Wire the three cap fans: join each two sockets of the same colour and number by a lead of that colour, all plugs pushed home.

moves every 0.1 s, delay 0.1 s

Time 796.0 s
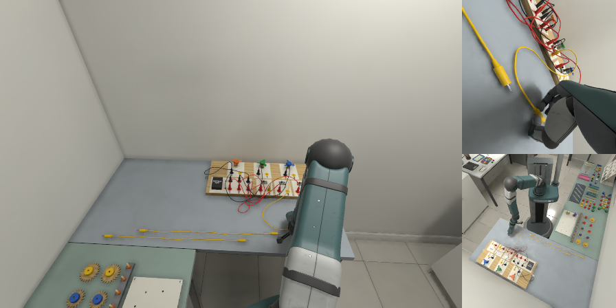C540 R573718380536593504491500600002t517534606i519558607m506543574e557581340

Ri501492496m500500497
Rt501509496i501491496m500500497
Ri501491497m500500497
Rm500500497
Rm500500497
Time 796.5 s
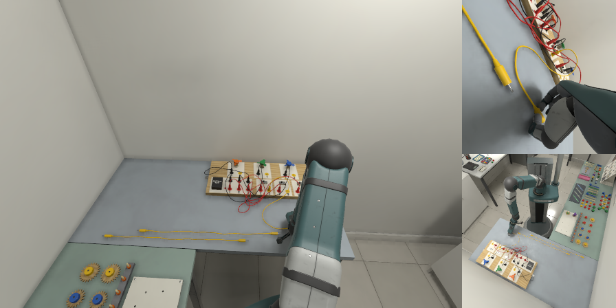C540 R573718380536593504491500600000t518535605i519557607m506543569e557581340

R501501498
R501492498m500500497
R501480500500500500500
R501466508503504503500m500500497
R500458518505509508500t500505498i501494497m500501498
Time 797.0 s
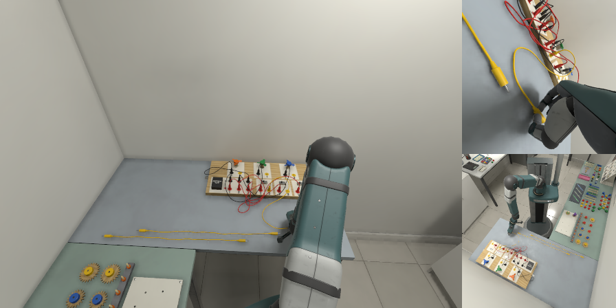C540 R573713380536593504491499600000t518535606i519557607m506544565e555574336

R499455530509515514500t500504499i501495498
R499456539511520518500m500501499
R499462543513522521500t500505498i501495497
R499471544513522521500t500506497i501494496
R499482544514521522500t500507497i501493496
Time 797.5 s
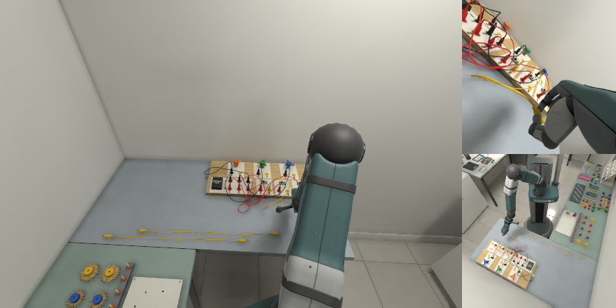C540 R572692398510599514526484595001t518535606i519557608m506545563e551564330

R499490544514521522500t501508496i502492495
R498496544514521523500t501509496i502491495
R498498543514520524500t501510495i502490494
R498499543514519524500
R499499543513519524500t501511495i502489494
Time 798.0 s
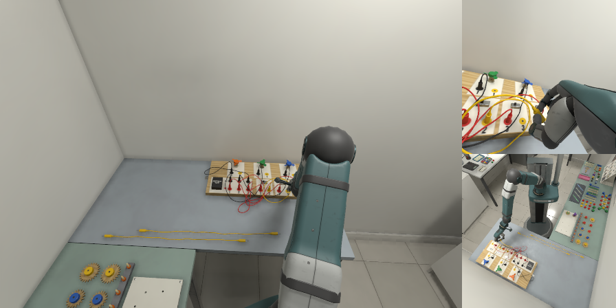C540 R570688422480590538565483574001t518535606i519557608m506545563e551572336

R501501544513518524500
R505502546512517522500
R517505548509513516500
R529509549505509509500
R536512546503506503500
